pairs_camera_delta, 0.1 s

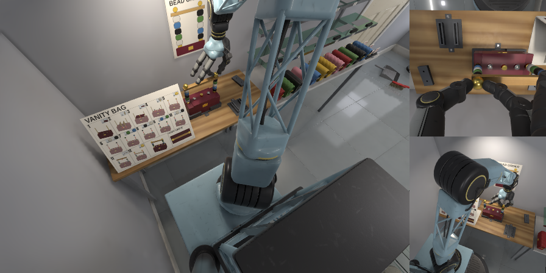R 57 -330 855, 0 51 86, -89 39 -23, 16, tips 0 -21 175, 30 115 166, 0 19 177, -30 115 165. Camera 799, 0 -51 -86

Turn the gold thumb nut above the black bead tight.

position x=+0 y=+0 z=+0 rotation rx=+0.0 ry=+11.5 rz=+19.4 grip=-15 thumb thumb_x=+0 thumb_y=+21 thumb_z=-9 index index_x=+0 index_y=-6 index_z=+4 middle middle_x=+0 middle_y=-28 middle_z=-14 ring ring_x=+0 ring_y=-8 ring_z=+5
